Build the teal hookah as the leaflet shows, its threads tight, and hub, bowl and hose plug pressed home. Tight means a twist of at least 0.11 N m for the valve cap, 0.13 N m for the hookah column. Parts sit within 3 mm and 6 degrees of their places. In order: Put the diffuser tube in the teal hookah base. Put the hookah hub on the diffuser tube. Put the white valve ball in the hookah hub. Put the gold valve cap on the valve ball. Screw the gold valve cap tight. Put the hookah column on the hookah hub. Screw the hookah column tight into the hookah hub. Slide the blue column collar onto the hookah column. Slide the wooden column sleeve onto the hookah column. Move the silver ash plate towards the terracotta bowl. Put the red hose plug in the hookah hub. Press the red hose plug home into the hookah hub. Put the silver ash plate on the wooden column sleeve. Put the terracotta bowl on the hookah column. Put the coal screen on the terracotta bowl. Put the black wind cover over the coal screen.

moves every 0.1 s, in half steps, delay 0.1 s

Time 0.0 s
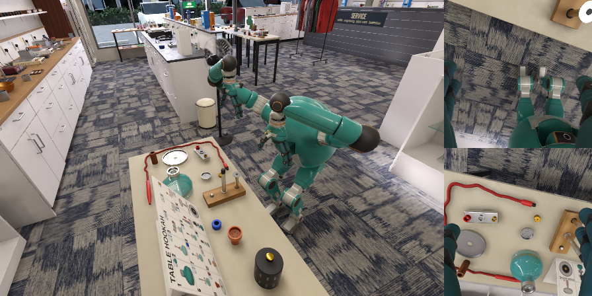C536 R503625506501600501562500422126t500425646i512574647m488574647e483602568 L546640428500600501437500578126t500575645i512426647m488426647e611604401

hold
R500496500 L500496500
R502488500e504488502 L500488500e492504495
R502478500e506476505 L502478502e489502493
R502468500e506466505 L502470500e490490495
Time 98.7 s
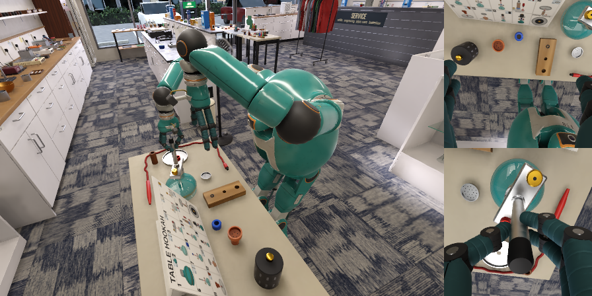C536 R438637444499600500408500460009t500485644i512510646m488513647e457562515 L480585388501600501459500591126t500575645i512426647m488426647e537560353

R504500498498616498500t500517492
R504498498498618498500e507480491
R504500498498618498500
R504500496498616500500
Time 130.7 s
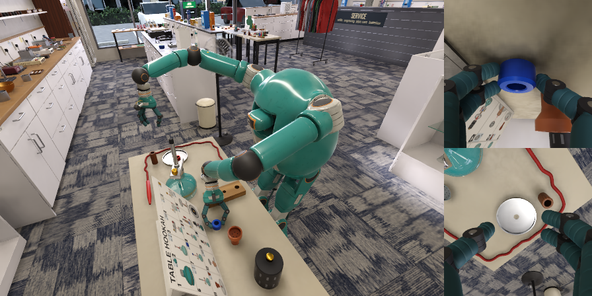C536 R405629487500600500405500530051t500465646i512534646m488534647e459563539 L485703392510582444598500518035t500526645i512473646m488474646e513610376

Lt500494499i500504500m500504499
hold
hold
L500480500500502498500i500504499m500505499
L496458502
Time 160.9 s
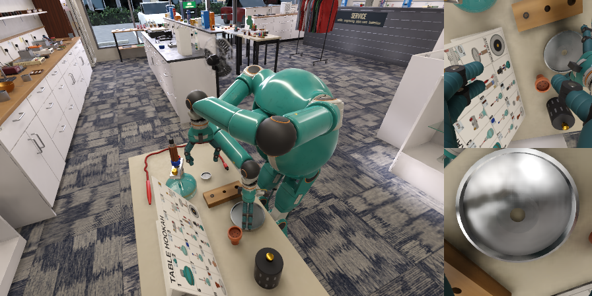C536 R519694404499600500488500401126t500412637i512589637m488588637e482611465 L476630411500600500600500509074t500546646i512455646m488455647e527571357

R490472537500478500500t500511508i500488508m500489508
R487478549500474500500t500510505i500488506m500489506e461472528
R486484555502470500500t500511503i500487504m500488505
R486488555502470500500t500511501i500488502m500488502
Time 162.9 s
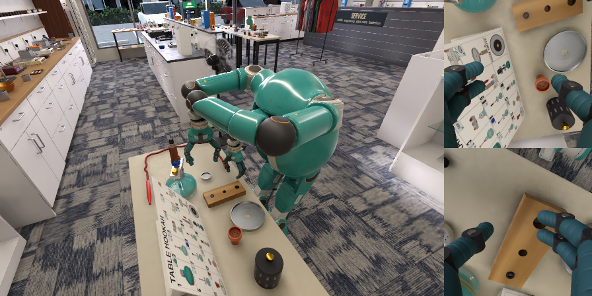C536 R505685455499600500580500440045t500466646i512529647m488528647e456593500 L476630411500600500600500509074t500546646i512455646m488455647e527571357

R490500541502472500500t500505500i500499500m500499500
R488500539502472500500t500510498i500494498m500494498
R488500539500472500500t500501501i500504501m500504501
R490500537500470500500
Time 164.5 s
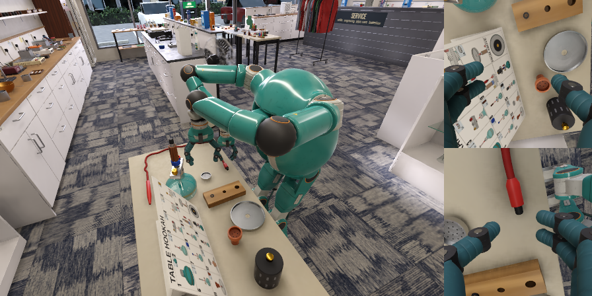C536 R496685486500600500598500522040t500471646i512528647m488528646e453580525 L476630411500600500600500509074t500546646i512455646m488455647e527571357

R494502523500478500500
R496502516500484500500
R499500508
hold
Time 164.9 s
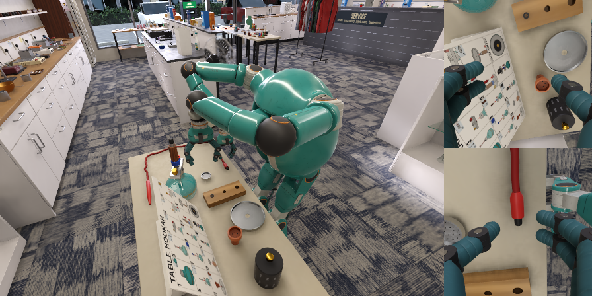C536 R495685490500600500594500533040t500471646i512528647m488528646e454578528 L476630411500600500600500509074t500546646i512455646m488455647e527571357

hold
hold
R498528500500500502500
R498554500
R500568500
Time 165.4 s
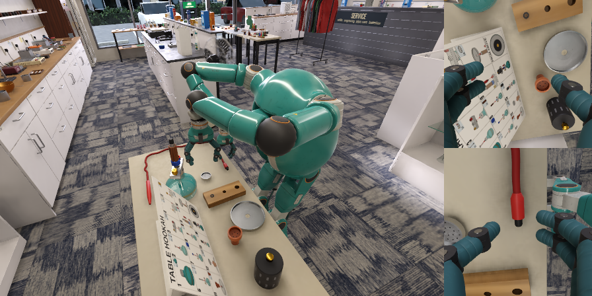C536 R495689490500600500594500533040t500471646i512528647m488528646e453583527 L476630411500600500600500509074t500546646i512455646m488455647e527571357

R500566500
R502554500
R500536500
R500518500
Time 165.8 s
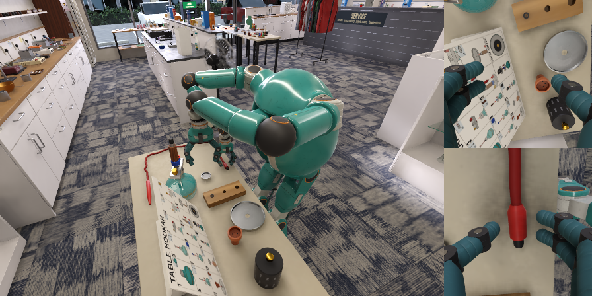C536 R495702490500600500594500533040t500471646i512528647m488528646e453593525 L476630411500600500600500509074t500546646i512455646m488455647e527571357

hold
R500500500
Rt500505500i500496500m500496500
Rt500506500i500495500m500495500
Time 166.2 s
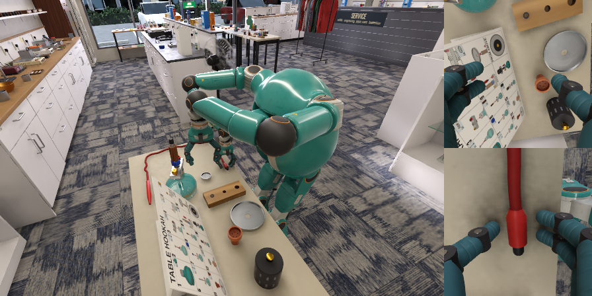C536 R495703490500600500594500533038t500472646i512527647m488527646e453594525 L476630411500600500600500509074t500546646i512455646m488455647e527571357

hold
Rt500506500i500495500m500495500
Rt500506500i500495500m500495500
Rt500506500i500495500m500495500
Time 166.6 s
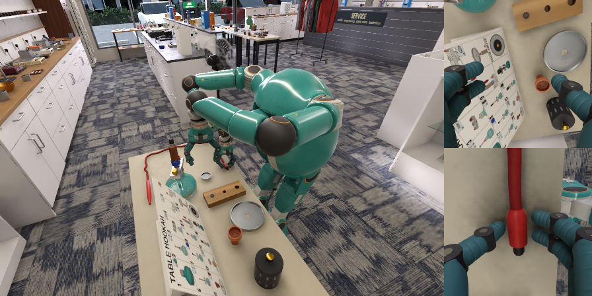C536 R495703490500600500594501533025t500479646i512521647m488521646e453594525 L476630411500600500600500509074t500546646i512455646m488455647e527571357

Rt500506500i500495500m500495500
Rt500506500i500495500m500495500
Rt500507498i500496499m500496499
Rt500520490i500485494m500485494
Rt500532480i500475488m500475488
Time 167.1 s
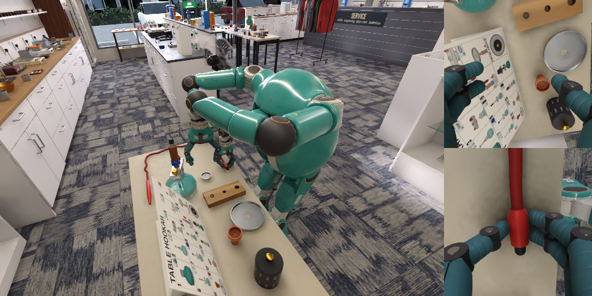C536 R495703490500600500594501533018t500483646i512518647m488518647e453594525 L476630411500600500600500509074t500546646i512455646m488455647e527571357

Rt500535477i500472486m500472486
Ri500471486m500471486
Rt500533480
hold
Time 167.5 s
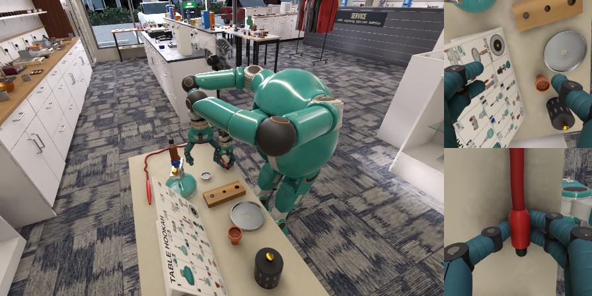C536 R495703490500600500594501533015t500486644i512518646m488518646e453594525 L476630411500600500600500509074t500546646i512455646m488455647e527571357

hold
R500480500
R498460500502500500500
R492442501503500506500
R484432502505500511500
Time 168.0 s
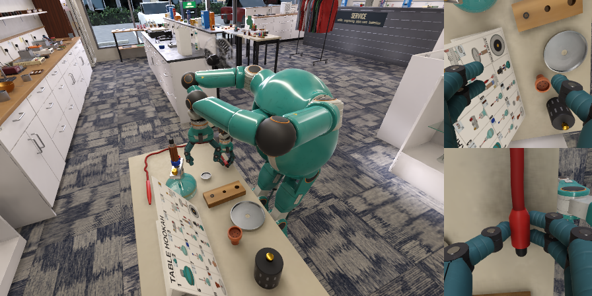C536 R494696490498600501594502533015t500486644i512518646m488518646e453588525 L476630411500600500600500509074t500546646i512455646m488455647e527571357

R462424502508500519500
R441422502511498527500
R434430501513496533500
R430440499512496535500
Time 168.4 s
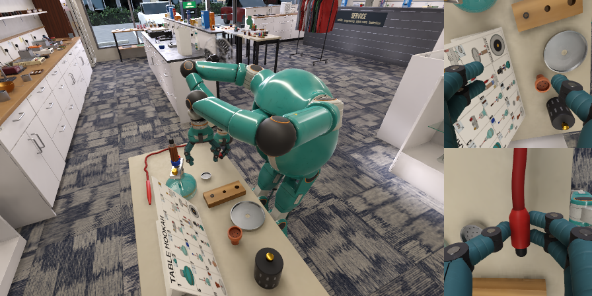C536 R483680491479598507592517535015t500486644i512518646m488518646e454572523 L476630411500600500600500509074t500546646i512455646m488455647e527571357

R430448499514496536500
R434454499514494536500
R438458500515492534500e512468461
R440460500515490534500e512472461
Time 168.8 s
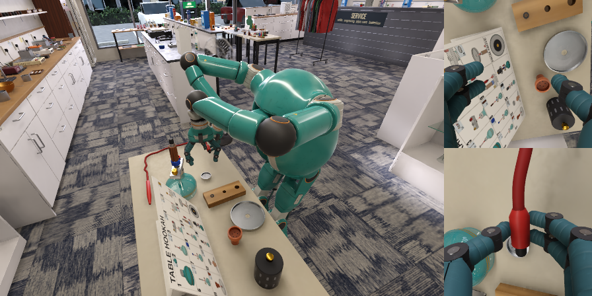C536 R468669491455588515584536542015t500486644i512518646m488518646e457564517 L476630411500600500600500509074t500546646i512455646m488455647e527571357

R442462498515490534500e510480461
R444464498515488534500e510488459
R448464495513486533500e505496468
R450464495515486534500e497510486
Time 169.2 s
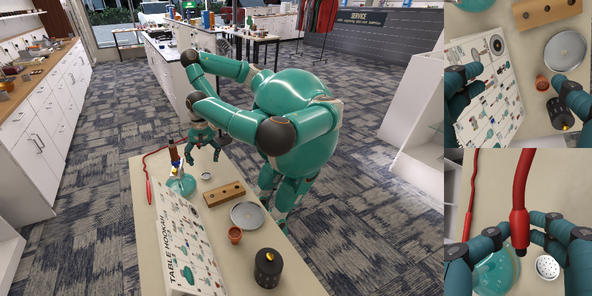C536 R456661490434573518569550553015t500486644i512518646m488518646e458560510 L476630411500600500600500509074t500546646i512455646m488455647e527571357

R454466493515486532500t500532480i500470485e500514482
R457466492515484532500
R461468490515482532500
R463470488515482530500
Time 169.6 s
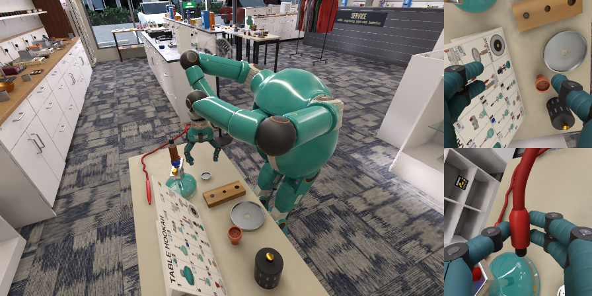C536 R446653488417553516549557566015t500486644i512518646m488518646e459562505 L476630411500600500600500509074t500546646i512455646m488455647e527571357

R465470486515480530500
R467470485517480528500
R470472483517480526500
R472474481517478526500
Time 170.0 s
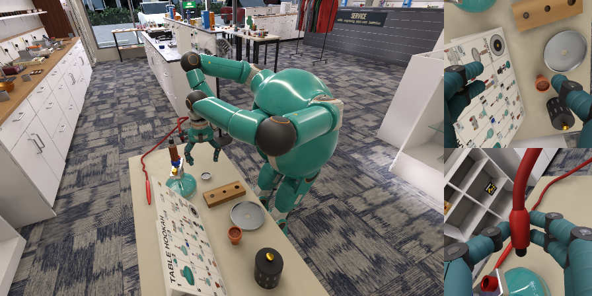C536 R438647485406534508527557578015t500486644i512518646m488518646e461561498 L476630411500600500600500509074t500546646i512455646m488455647e527571357

R476478479517476526500
R480480478517476526500e500520484
R482482476518476524500e486526515
R484484476518476522500e478528534
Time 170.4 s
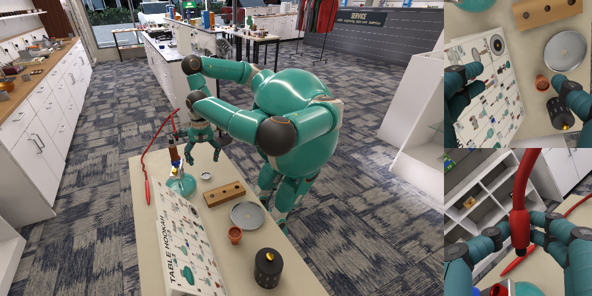C536 R434642479401516493502549587015t500486644i512518646m488518646e461565495 L476630411500600500600500509074t500546646i512455646m488455647e527571357

R487486474518474522500e478526538
R489490473518472520500e482528538
R491492473520472520500e484524541
R493496471520472518500e486524541
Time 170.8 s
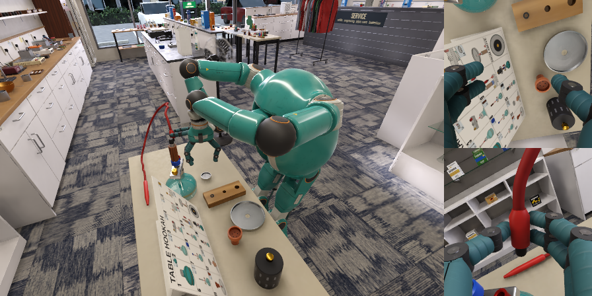C536 R431639473403503476478535591015t500486644i512518646m488518646e457570503 L476630411500600500600500509074t500546646i512455646m488455647e527571357

R497502470520472516500e488522539
R499506468520470516500e490520537
R503512466521470514500t500532481m500470485e493520533
R509522469521470512500e493522527
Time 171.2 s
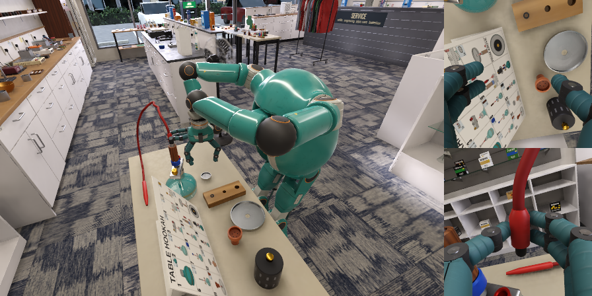C536 R431640466410498456456518588015t500486644i512518646m488518646e455575511 L476630411500600500600500509074t500546646i512455646m488455647e527571357

R519528470521472512500e494528521
R525534474521474510500e494530518
R524530480516478506500e495524514
R519522490510484505500e497516510
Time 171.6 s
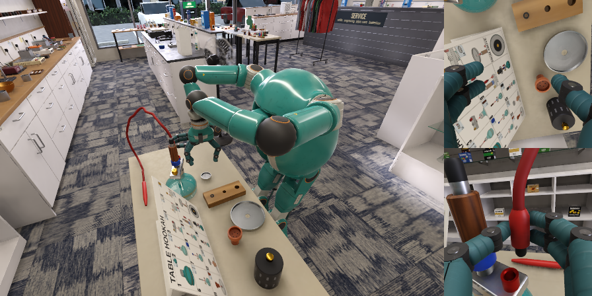C536 R436647460420499440440502580015t500486645i512518646m488518646e453581515 L476630411500600500600500509074t500546646i512455646m488455647e527571357

R511510495506492503500e499508506
Re500500502
hold
hold
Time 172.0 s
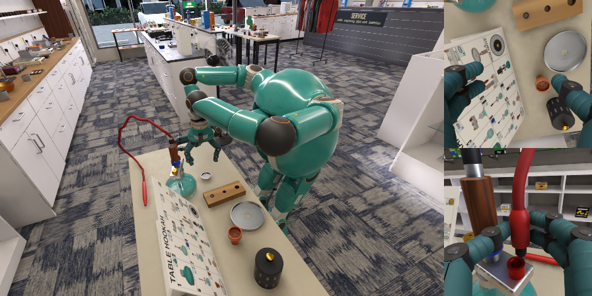C536 R437648459422500437437500578015t500486645i512518646m488518646e453582516 L476630411500600500600500509074t500546646i512455646m488455647e527572357

hold
hold
hold
hold
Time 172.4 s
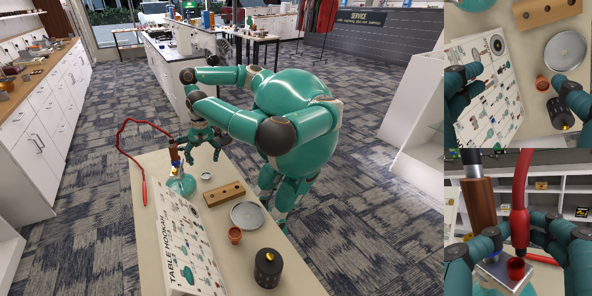C536 R437648459422500437437500578015t500486645i512518646m488518646e453582516 L476630411500600500600500509074t500546646i512455646m488455647e527571357

hold
hold
hold
hold
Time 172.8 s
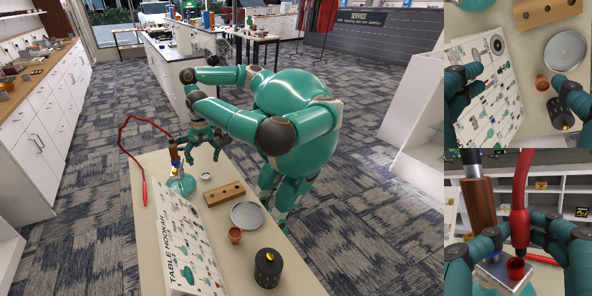C536 R437648459422500437437500578015t500486645i512518646m488518646e453582516 L476630411500600500600500509074t500546646i512455646m488455647e527571357

hold
hold
R505506494496500504500
R509512491493500507500t500531482i500469484e498538500
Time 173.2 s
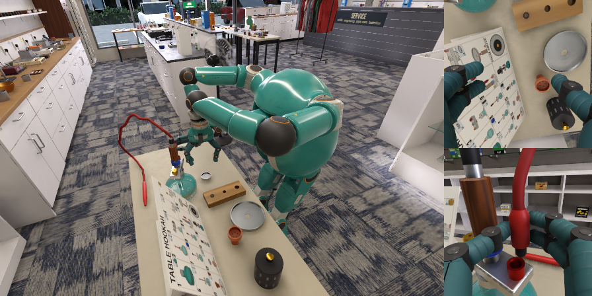C536 R437648459422499437437500578015t500486645i512518646m488518646e453583515 L476630411500600500600500509074t500546646i512455646m488455647e527571357

R507516493e499540508
R502518496e499530512
R502520500e501526512
R502520500e501526514
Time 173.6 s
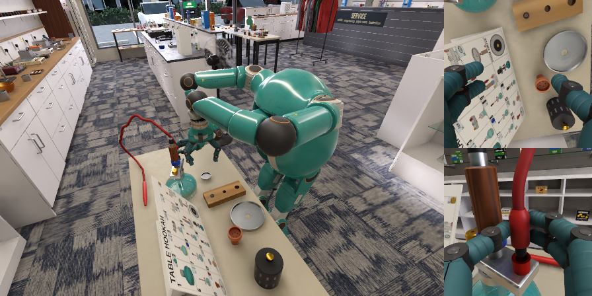C536 R438653458422496437437500578015t500486645i512517646m488517646e453591517 L476630411500600500600500509074t500546646i512455646m488455647e527571357

R500518500e501522514
R500520500e501524512
R500524500e501526512
R500524500e501526512
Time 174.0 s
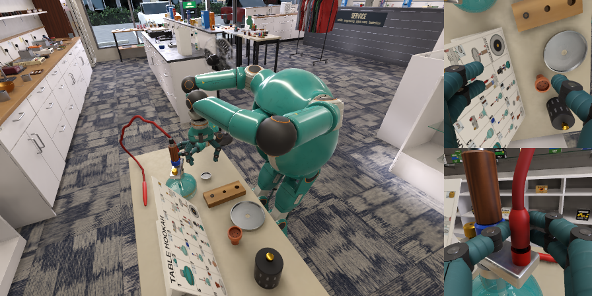C536 R438655458422495438437500578015t500486645i512517646m488517646e453595520 L476630411500600500600500509074t500546646i512455646m488455647e527571357

R502530502e503528512
R502534502t500534479i500472487m500472487e503528510
Re501524506
R502526502
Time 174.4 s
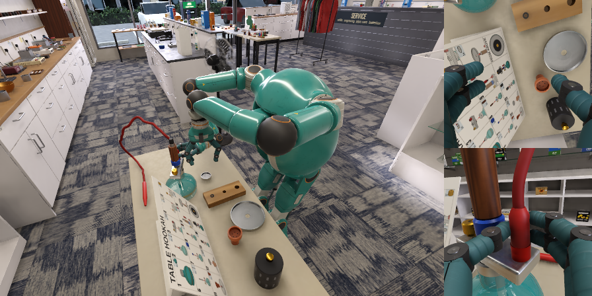C536 R438657458422493438438500578015t500486645i512518647m488518646e453598522 L476630411500600500600500509074t500546646i512455646m488455647e527571357

hold
hold
hold
hold
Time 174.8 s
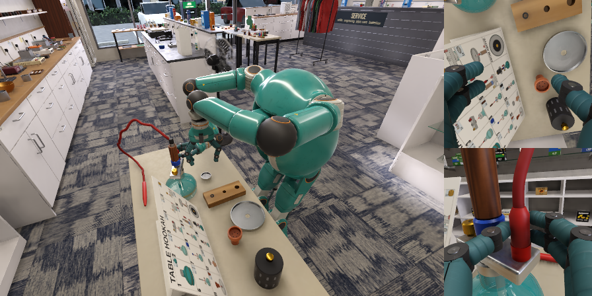C536 R438657458422493438438500578015t500486645i512518647m488518646e453599523 L476630411500600500600500509074t500546646i512455646m488455647e527572357

hold
hold
R502518502
R502510502e502504516
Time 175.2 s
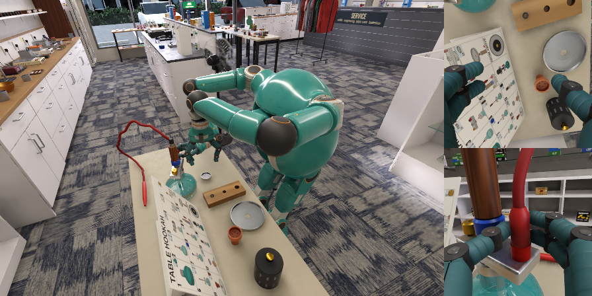C536 R438657458422494438438500578015t500486645i512518647m488518646e453598523 L476630411500600500600500509074t500546646i512455646m488455647e527572357

R502502502e502502524
R502496502e502500520
R502496502
hold
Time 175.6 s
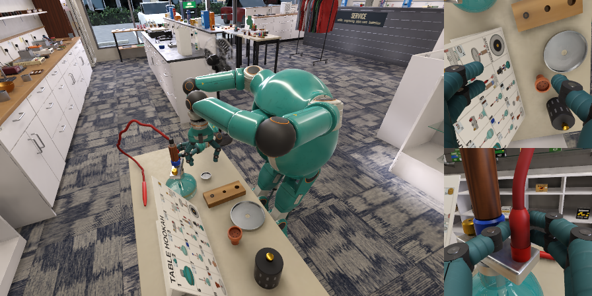C536 R438656458422496437437500578015t500486645i512518647m488518646e453598527 L476630411500600500600500509074t500546646i512455646m488455647e527571357

hold
hold
Rt500526485i500478490m500478491
Rt500510496i500492498m500492498
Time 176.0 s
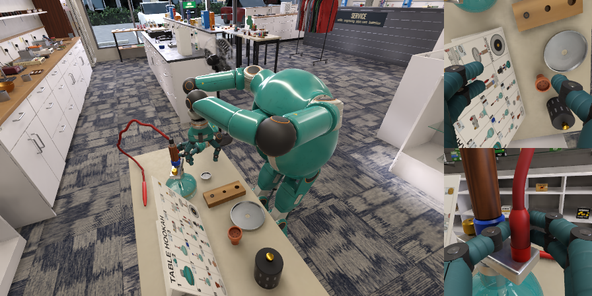C536 R438656458422496437437500578015t500486645i512518647m488518646e453598527 L476629411500600500600500509074t500546646i512455646m488455647e527571357

Rt500499500i500501500m500501500
Rt500498500i500502500m500502500
Rt500498500i500503500m500503500
Rt500497500i500504500m500504500
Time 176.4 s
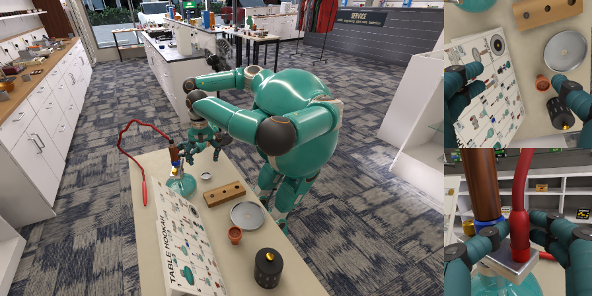C536 R438656458422496437437500578021t500482645i512520647m488520647e453598527 L476629411500600500600500509074t500546646i512455646m488455647e527571357

Rt500490500i500507500m500508500
Rt500491500i500505500m500505500
hold
hold
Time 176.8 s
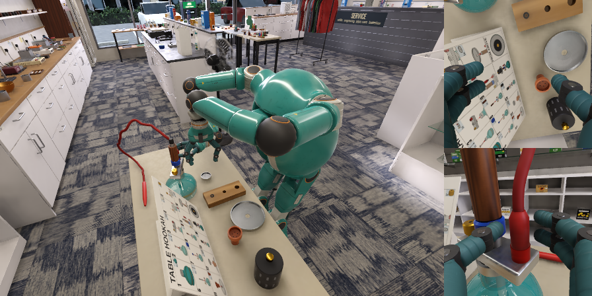C536 R438656458422496437437500578035t500474645i512526647m488526647e453598527 L476630411500600500600500509074t500546646i512455646m488455647e527571357

hold
hold
R508502505e501508510 L502492480500496500500
R517502512e504514521 L504482456500492500500
R524502521e507520531 L507474430500490500500
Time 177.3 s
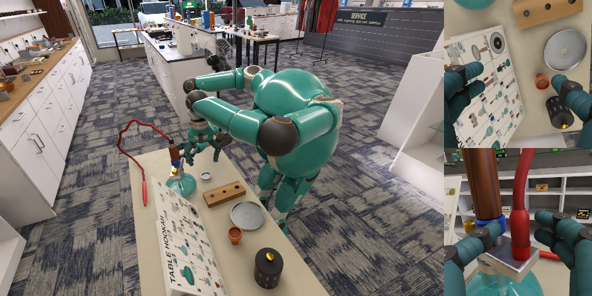C536 R440656459422496437437500578036t500473645i512526647m488526647e453599529 L476628407500600500599500512074t500546646i512455646m488455647e530570355

R530500525e508524539 L509470412500488500500
R534504526e510528543 L512472405500486498500
R533502528t500496500i500504499m500504500e514528544 L513474409500488498500
R530502525t500487500i500513499m500513500e514524542 L510480425500490500500
